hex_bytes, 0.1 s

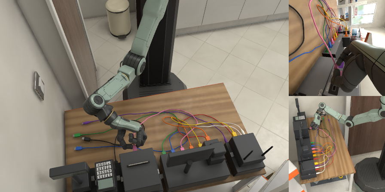R -55 989 375, 18 68 -71, 98 -4 21, 3, tips 22 40 128, 24 71 131, 8 54 75, -13 52 67. Base. Camera 1108, -1 84 55, 100 2 0

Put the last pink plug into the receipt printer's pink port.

800800800800800800FFF7FF7F38067F980D806800800800800800800800800800
